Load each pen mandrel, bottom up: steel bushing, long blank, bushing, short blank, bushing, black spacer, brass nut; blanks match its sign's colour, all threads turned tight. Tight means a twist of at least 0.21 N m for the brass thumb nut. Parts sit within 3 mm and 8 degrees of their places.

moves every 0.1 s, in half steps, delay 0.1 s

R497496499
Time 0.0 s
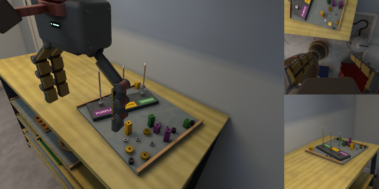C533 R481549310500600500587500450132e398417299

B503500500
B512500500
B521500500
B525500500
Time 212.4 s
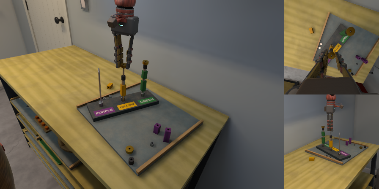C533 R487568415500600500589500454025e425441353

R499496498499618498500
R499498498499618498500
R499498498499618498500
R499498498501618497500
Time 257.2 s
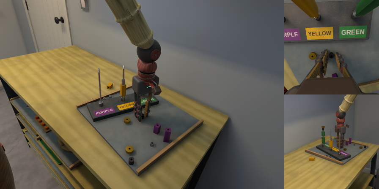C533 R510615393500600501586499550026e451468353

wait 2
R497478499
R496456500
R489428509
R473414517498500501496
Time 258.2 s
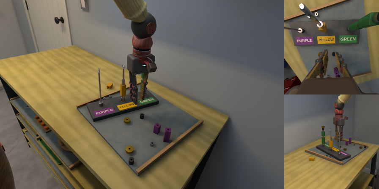C533 R503594398501600500586499550026e441453351

R448434543
R455454546
R458476548
R465490549
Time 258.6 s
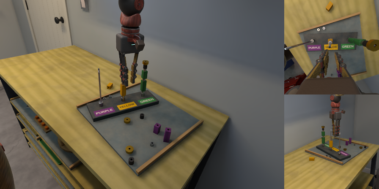C533 R493581407501600500586499550022e431445353

R475498537
R483498523
R491496509
hold
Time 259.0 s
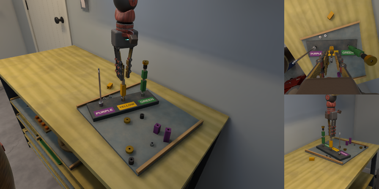C533 R487580415500600499586500550022e429446356

R499496498
hold
hold
hold
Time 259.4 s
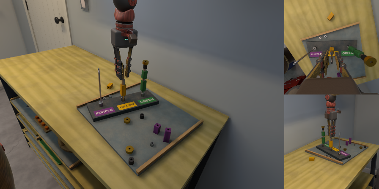C533 R487580415500600500586500550022e429446357

R499508498502500499500
R501520497502502499487
R501524497
R499516498
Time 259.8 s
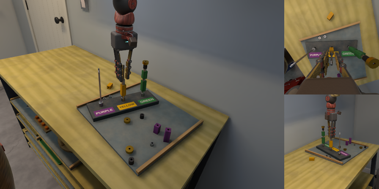C533 R487583415500600500587500550022e429447357

hold
hold
hold
hold
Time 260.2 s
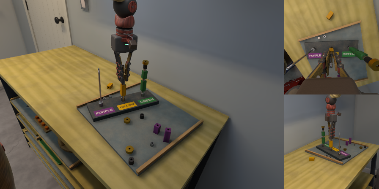C533 R487584415500600500587499550011e430448358

hold
hold
hold
R499480498
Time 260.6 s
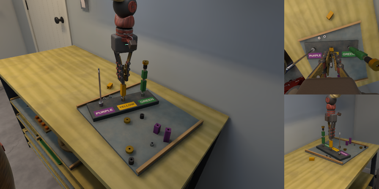C533 R487584415500600500587499550011e430448358

R499458498
R499428498
R497412499
R498406501
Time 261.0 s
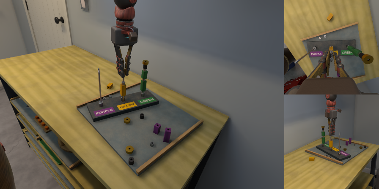C533 R487575415501600500587499550011e428445356

R497414499
R491432496
R480450488
R453474473
